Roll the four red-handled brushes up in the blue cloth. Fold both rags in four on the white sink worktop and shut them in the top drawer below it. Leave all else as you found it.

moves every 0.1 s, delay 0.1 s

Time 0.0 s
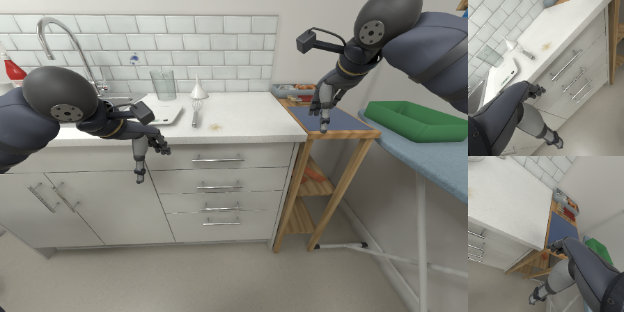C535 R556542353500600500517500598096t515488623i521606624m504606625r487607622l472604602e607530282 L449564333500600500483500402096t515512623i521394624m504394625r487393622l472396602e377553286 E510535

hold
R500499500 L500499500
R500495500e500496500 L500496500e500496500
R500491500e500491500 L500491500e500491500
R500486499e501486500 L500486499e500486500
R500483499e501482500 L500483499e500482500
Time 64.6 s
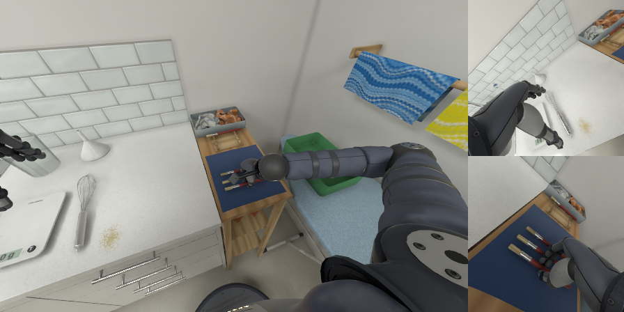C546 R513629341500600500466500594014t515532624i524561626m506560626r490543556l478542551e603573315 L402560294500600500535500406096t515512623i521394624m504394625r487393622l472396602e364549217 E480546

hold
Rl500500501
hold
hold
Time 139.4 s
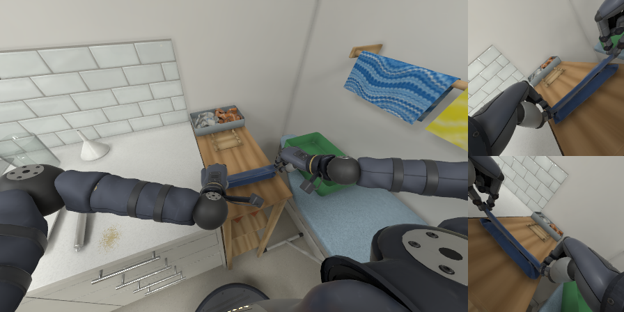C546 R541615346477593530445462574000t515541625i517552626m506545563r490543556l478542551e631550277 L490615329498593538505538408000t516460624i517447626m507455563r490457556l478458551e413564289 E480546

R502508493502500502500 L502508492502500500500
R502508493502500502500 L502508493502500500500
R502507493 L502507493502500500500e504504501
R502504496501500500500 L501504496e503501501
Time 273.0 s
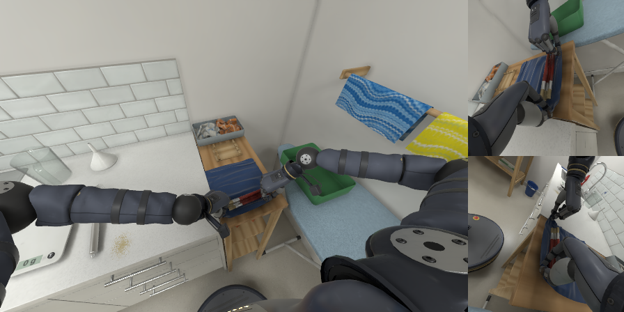C546 R534643331500600500401500483000t515541623i516554624m507545563r490543556l478542551e620568298 L489643315499600500443500418000t514460625i517449626m506455563r490457556l478459551e400566281 E480546

R498495504 L498495504
R498496505 L498496505
R498496506 L498496506
R497495507 L497496507
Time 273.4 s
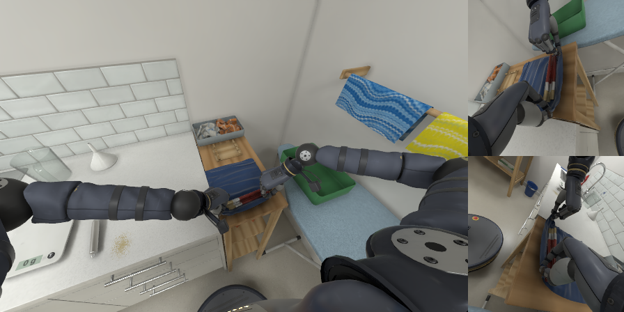C546 R534641333500600500401500483000t515541623i516554624m507545563r490543556l478542551e619568298 L488640317499600500443500418000t514460625i517449626m506455563r490457556l478459551e400564281 E480546

R497495508 L497496507
R497496508 L497496508e499491501
R497496507 L497496508
R497496508 L497496508
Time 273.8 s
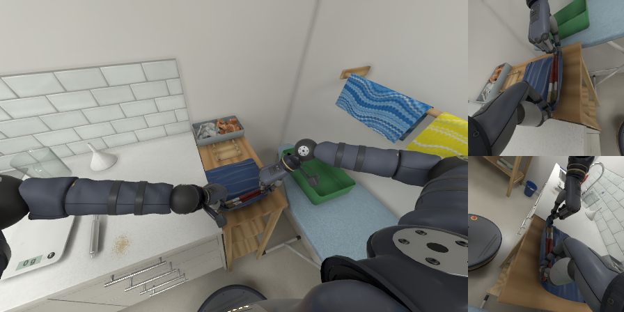C546 R533639336500600500401500483000t515541623i516554624m507545563r490543556l478542551e618568300 L487639320499600500443500418000t514460625i517449626m506455563r490457556l478459551e400561282 E480546

R497497509 L497496508
R496498509 L497498509
R496498510 L496499510
R497498510 L496499510
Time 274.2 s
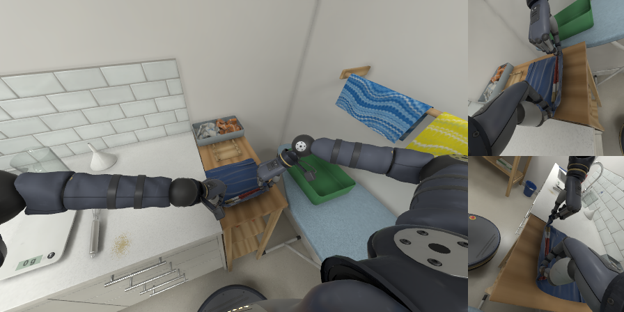C546 R531637340500600500401500483000t515541623i516554624m507545563r490543556l478542551e616570302 L486637324499600500443500418000t514460625i517449626m506455563r490457556l478459551e400559282 E480546

R497499510 L496499510
R496500510 L497499509
R496500510 L497500510
R496500510e494500507 L496501510
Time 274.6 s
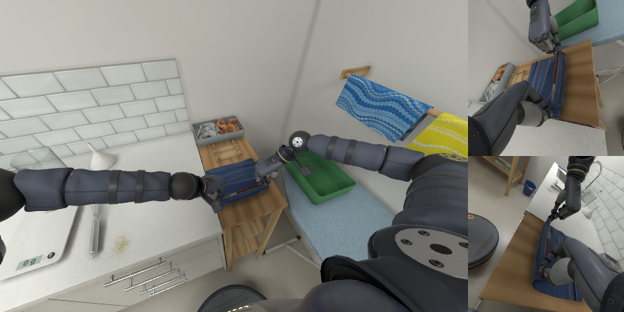C546 R530637344500600500401500483000t515541623i516554624m507545563r490543556l478542551e613571304 L484637328499600500443500418000t514460625i517449626m506455563r490457556l478459551e400558282 E480546

R497501510 L496502510
R496502509 L497502509e503498502
R496503508 L497502509e503498502
R497503509 L497502509e503498502
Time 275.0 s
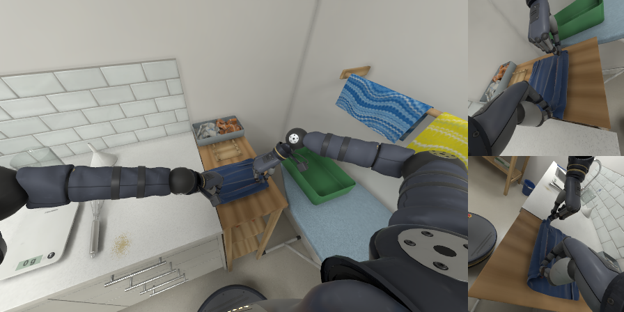C546 R528638348500600500401500483000t515541623i516554624m507545563r490543556l478542551e611572307 L483638332499600500443500418000t514460625i517449626m506455563r490457556l478459551e401557283 E480546

R497503509 L497503508e503499502
R497502508 L497503507
R498503507 L496503507
R498504506 L497504507
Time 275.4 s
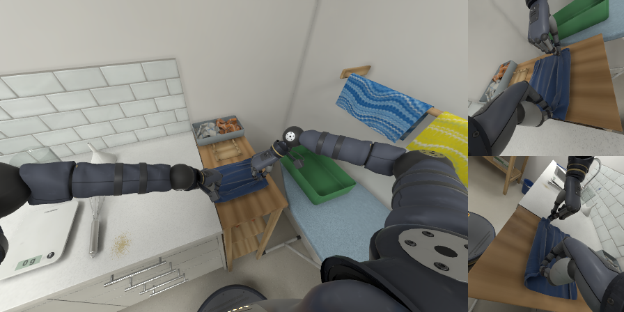C546 R527638352500600500401500483000t515541623i516554624m507545563r490543556l478542551e608573309 L481639336499600500443500418000t514460625i517449626m506455563r490457556l478459551e402556283 E480546

R498505506 L498505505
R498505505 L498505505
R498505505 L499505505
R498505504 L499505504
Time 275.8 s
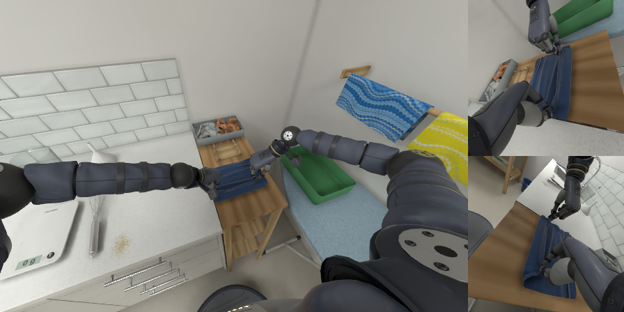C546 R526640355500600500401500483000t515541623i516554624m507545563r490543556l478542551e606575311 L480641338499600500443500418000t514460625i517449626m506455563r490457556l478459551e403557284 E480546

R499505504 L498505503
R499505503 L498505503
R499505502 L499505502
R499505501 L499505501
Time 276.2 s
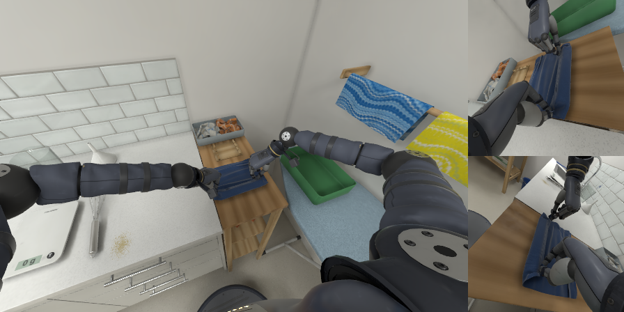C546 R525643357500600500401500483000t515541623i516554624m507545563r490543556l478542551e604576312 L480643340499600500443500418000t514460625i517449626m506455563r490457556l478459551e404558284 E480546

R500505500 L500505501
R500504500
Rt503526487i505474487 L500501500
Rt503520491i504480491m500500499l500500499
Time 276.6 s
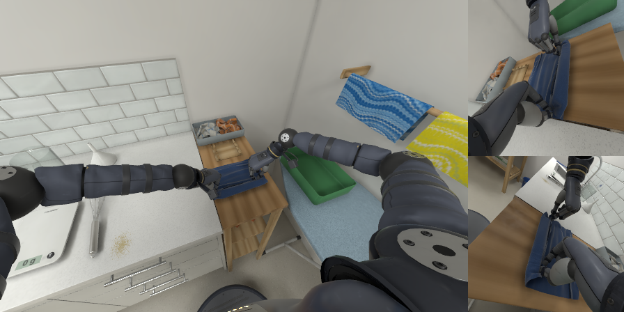C546 R525645357500600500401500483000t515541623i516554624m507545563r490543556l478542551e604577312 L480645341499600500443500418000t514460625i517449626m506455563r490457556l478459551e404560284 E480546

hold
Rt502522490i504479490
Rt503523490i505478490l501500500
Rt503522490i504479490m500500501l500500501 Lt505464481i507534480
Rt502513494i503487494m500500502r500499502 Lt504476488i505523488m500500503r500501502l500501501
Rt500497499i500502499m500498506r500499504l501498505 Lt502497497i501501498m500500506r500502506l500501503
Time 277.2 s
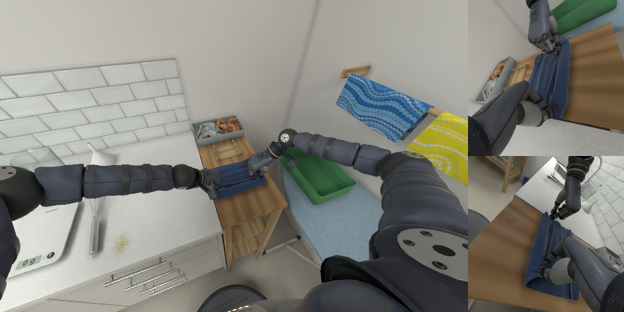C546 R525645357500600500401500483000t515540623i517554624m507545563r490543556l478542551e604577312 L480645341499600500443500418000t514460625i517449626m506455563r490457556l478459551e404560284 E480546

Rt499487501i498512501m499499507r500498509l502496506 Lt501510500i499488500m500501510r500503507l500501505
Rt499486502i497514502m499500506r500499505l501498506 Lt500512500i498485500r500501507l501501504
Rm500500503 Lt500512500i498486500m500501504l500501502
Rt500496500i499503500m500500502r500500502l500500503 Lt500505500i499495500m500500502r500500502l500500502
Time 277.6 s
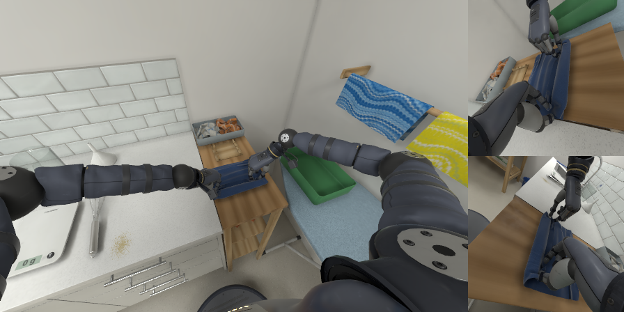C546 R525645357500600500401500483011t515529624i515566625m506544570r490541563l479539557e604577312 L480645341499600500443500418007t515469624i516437625m506456573r490460564l478460556e404560284 E480546

Rt500499500m500500502r500499503 Lt500501500m500500501r500500501l500500502
Rm500500502r500500502
Rm500500502r500500501 Lt500499500i500501500l500500502
hold
Rm500500501 Ll501500501
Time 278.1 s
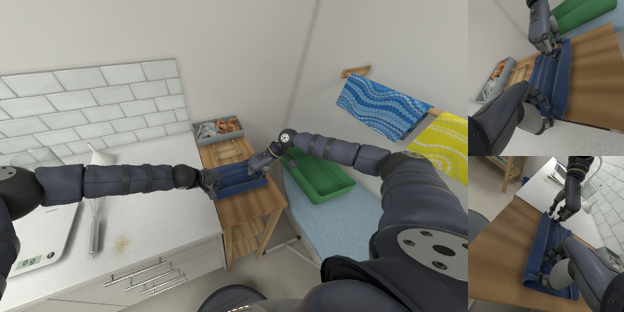C546 R525645357500600500401500483014t515526624i515567625m506544573r490541566l478539560e604577312 L480645341499600500443500418011t515472624i515434625m506457574r490460566l478460558e404560284 E480546

hold
hold
Rm500500501
hold
hold
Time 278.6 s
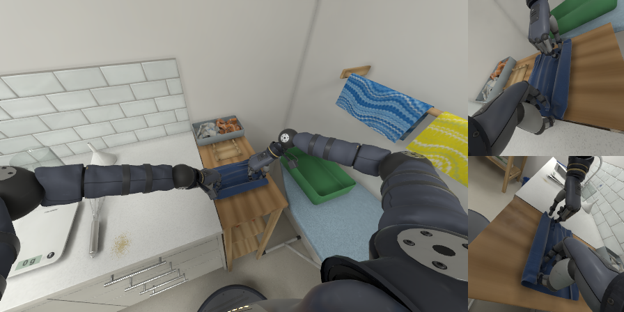C546 R525645357500600500401500483014t515526624i515567625m506544574r490541566l478539560e604577312 L480645341499600500443500418010t515471624i515435625m506457574r490460566l479460559e404560284 E480546

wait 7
R500494500i500501500 L499496500t500503500i500497500
R499489501 L499492500
R499486502 L499490500
R500487501 L499490500
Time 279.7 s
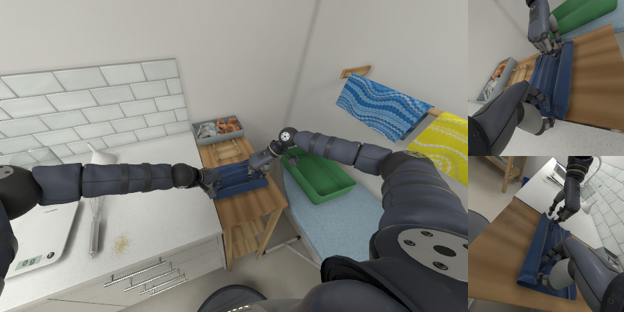C546 R525642357500600500401500483014t515526624i515568625m506544574r490541566l478539560e604577312 L479643341499600500443500418014t515473624i515433625m506457575r490460566l479460559e404559284 E480546

R501488501500502500500 L499490500
R502491501500505500500 L499491500
R504494500500508500500 L500493499500497500500e500494500
R506496499500511501500 L501494499500494500500
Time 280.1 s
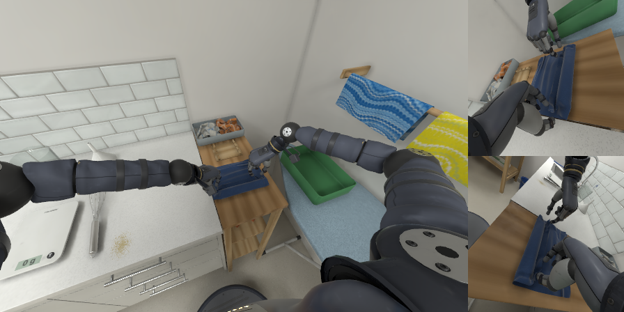C546 R526637358500600500401500488014t515526624i515568625m506544574r490541566l478539560e606574311 L479639341499600500443500418015t515474624i515432625m506457575r490460566l479460559e403555284 E480546

R507498498500513501500 L502496498500492500500
R508498498500514500500 L502499497500490500500
R507498498500515500500 L502499497500489500500
R508498498500515500500 L503499497500489499500
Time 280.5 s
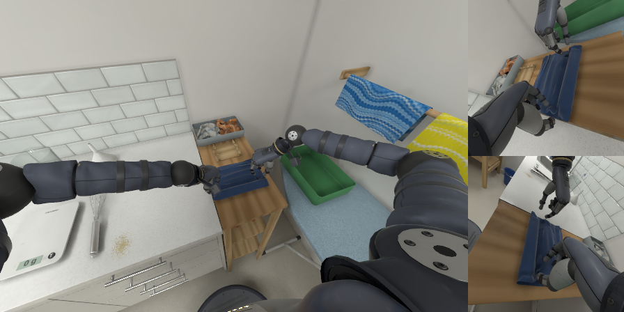C546 R528637357500600500400500505014t515526624i515568625m506544574r490541566l478539560e610573308 L479638340499600500453500412015t515474624i515432625m506457575r490460566l479460559e403557284 E480546

R508498498500515500500 L503499498500489500500
R508498498500516500500 L503499497500489500500
R507498498500516500500 L503499497500488500500
R506499498500516500500 L502499497500488500500
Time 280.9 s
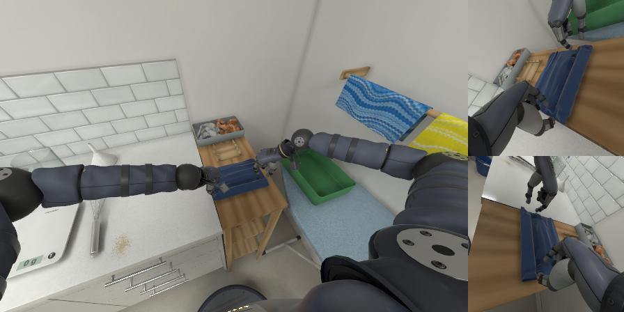C546 R532636357500600500404500528014t515526624i515568625m506544574r490541566l478539560e615569303 L481638339500600500468500405015t515474624i515432625m506457575r490460566l479460559e404561284 E480546

R504500498500516500500 L502499497500489500500
R503501498500515500500 L503500497500489500500e507502504
R502501498500515500500 L503500497500489500500
R502500498500515500500 L502499498500490500500
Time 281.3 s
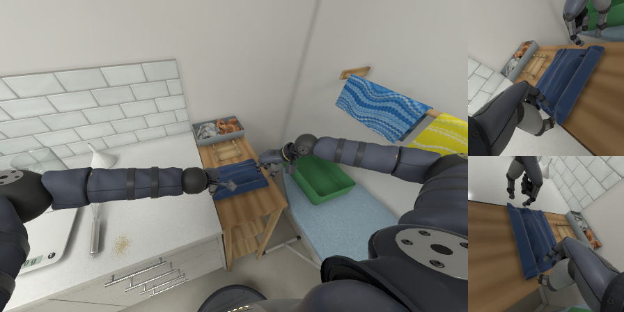C546 R534636356500600501413500549014t515526624i515568625m506544574r490541566l478539560e618567300 L482637338500600500485500401015t515474624i515432625m506457575r490460566l479460559e406563285 E480546

R502500499500514500500 L502499498500490500500
R502500498500513500500 L502499498500491500500
R502501498499512500500 L502499498500492500500
R502500499500511500500e501496500 L502499498500492500500
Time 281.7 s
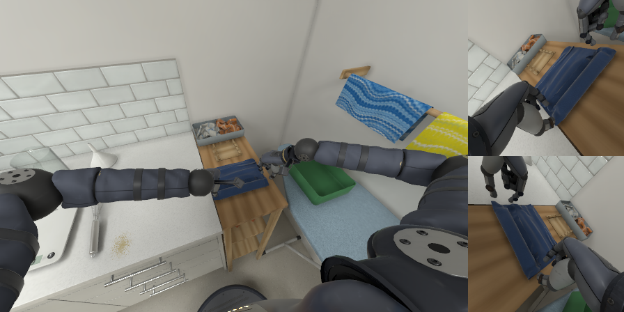C546 R535636355500600501425500566014t515526624i515568625m506544574r490541566l478539560e619567299 L483637337501600500500500400015t515474624i515432625m506457575r490460566l479460559e409564287 E480546

R501500498500510500500 L502500498500492500500
R501500499500510500500 L502500498500493500500
R501501498499509500500 L501500498500494500500
R501501499500508500500 L501499498500494500500
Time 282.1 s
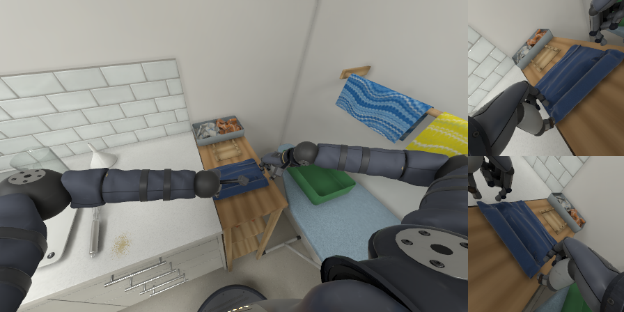C546 R535636355500600500437500577014t515526624i515568625m506544574r490541566l478539560e619566299 L484637336501600500511500401015t515474624i515432625m506457575r490460566l479460559e412566288 E480546

R501500499500505500500
hold
hold
L500500500
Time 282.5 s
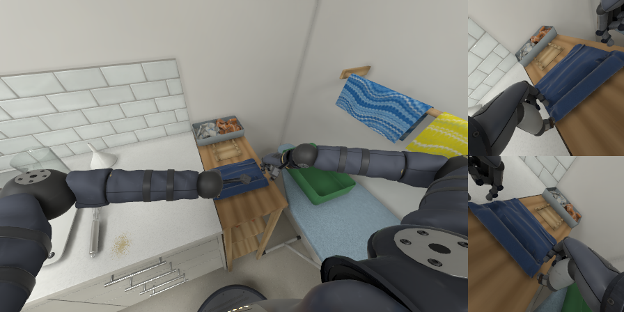C546 R536636354500600500443500582014t515526624i515568625m506544574r490541566l478539560e619567299 L484636336501600500516500401015t515474624i515432625m506457575r490460566l479460559e413566288 E480546

Rt500502500i500497500 Lt500497500i499503500
R500502498500503500500t501508499i501494499m500500499l501500499 L501502499500499501500t501492499i501507499m500500499
R501504496500506500500t500502500i500498500m499500500l501500500 L502504497t500498500i500502500m500500499e504499502
R501505495501508500500t501508498i501493498m500500499r500500499l500501499 L502506496499498500500t501492498i501508498
R502505495501509500500t500497501i500501501m500500501r500500501l500501500 L502506496t499502501i499498501m500500501
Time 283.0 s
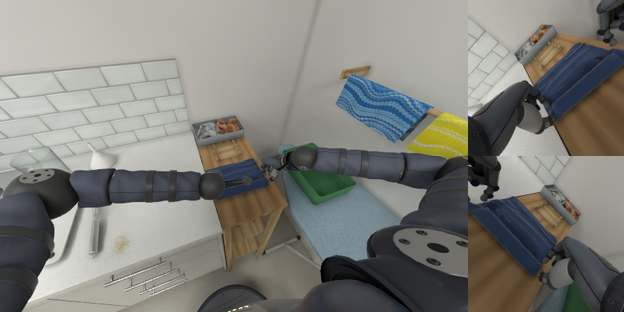C546 R536637353500600500448500585008t515531624i516564625m506544574r490541566l479539560e619567298 L485638335500600500517500402008t515469624i516436625m506457574r490460566l479460559e414566289 E480546

R501507494500511500500i499502501r500500501 L502507496500498500500
R501508494500511500500 L502508496500498501500i499496501
R501508495500508500500t500498500l500499500 L502509497t500502500
R501509497 L501509498
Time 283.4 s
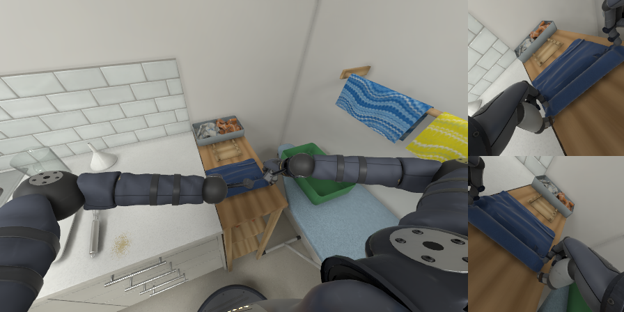C546 R537640351500600501461499592011t515528625i515565626m506544575r490540566l479540560e619569298 L486641333500600500521500402010t515471625i515435626m506457575r490460566l479460559e416568289 E480546

R500510498 L500508499
R500509499 L500508499
R500507500 L500507500
R500506500 L500505500
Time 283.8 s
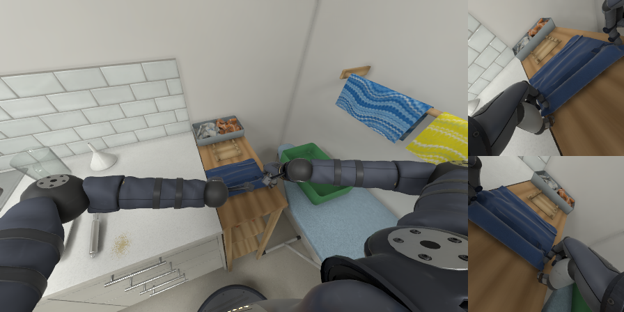C546 R537644350500600501462499593011t515528625i515565626m506544575r490540566l478539560e618571299 L486644333499600499520500402011t515472624i515435625m506457575r490460566l479460559e416571289 E480546

L500503500
R500501500
hold
hold
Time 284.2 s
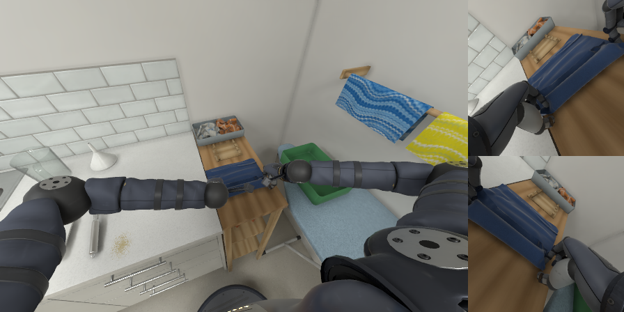C546 R537646350500600501462499593011t515528625i515565626m506544575r490540566l478539560e618572299 L486646333499600500520500402011t515472624i515435625m506457575r490460566l479460559e417572289 E480546

hold
hold
R500501500 L499501500
L499502500
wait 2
R500501500 L500501499
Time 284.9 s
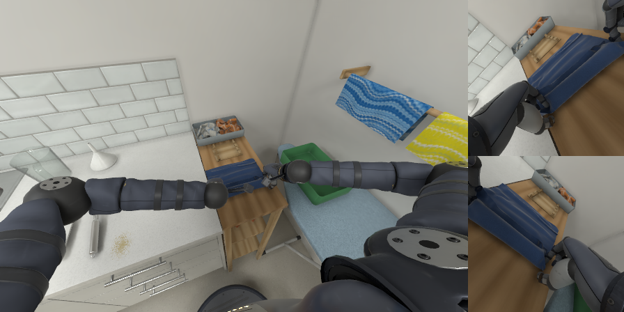C546 R537646351500600501462499593011t515528625i515565626m506544575r490540566l478539560e618572299 L486646333499600500520500402011t515472624i515435625m506457575r490460566l479460559e417572288 E480546

L500502499
hold
L500502500
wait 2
Li500499500
Rt500506500i501494500 Lt500495500i500504500
hold
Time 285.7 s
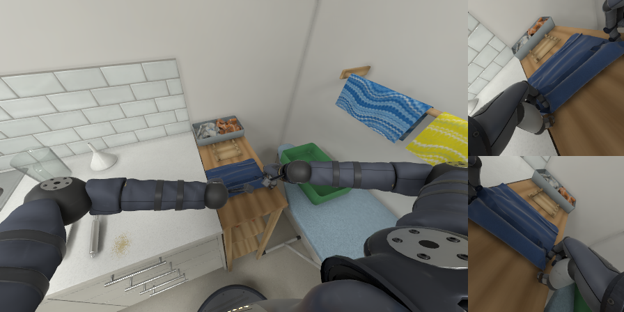C546 R537646351500600501462499593011t515528625i515565626m506544575r490540566l478539560e618572299 L486646333499600500521500402011t515472624i515435625m506457575r490460566l479460559e417572289 E480546

Rt500506500i501494500 Lt500495500i500504500
Rt500505500i501494500 Lt500496500i501505500
R500501500t500505500i501494500 Lt500496500i501505500
Rt500505500i501494500 Lt500496500i501505500
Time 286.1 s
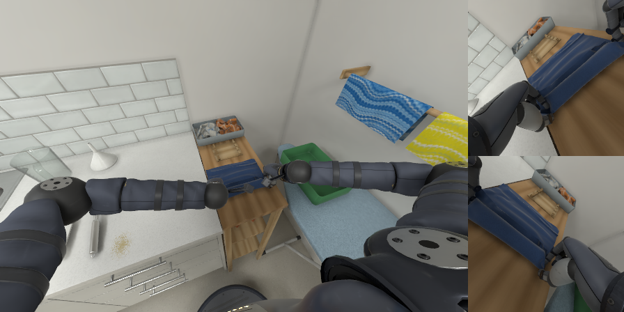C546 R537646351500600501462499593001t515535625i516558626m506544575r490540566l478539560e618572299 L486646333499600500521500402003t515466624i515439626m506457575r490460566l479460559e417572288 E480546

Rt500505500i501493499 L500503499t500496500i500506500
Rt500506500i501492498 Lt500496500i500506500
Rt499507499i500494498 Lt500495500i501506499
Lt500495500i501508498
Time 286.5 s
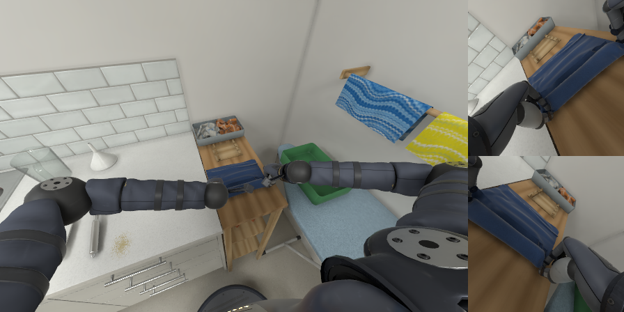C546 R537646351500600501462499593000t516539625i517553626m506544575r490540566l478539560e618572299 L486646333499600500521500402000t515461625i516444626m506457575r490460566l479460559e417572289 E480546

Rt500505499i501496499m500500499 Lt500494500i501503499
Rt501517493i503482493m500500498r500500498l501501499 Lt500493499
Rt503529486i506470485m500500497r500500497l501501497 Lt501490496i502511496m500500499
Rt504536480i505463478m500500497r500500497 Lt502477490i504525490m500500497r500500498l500500498
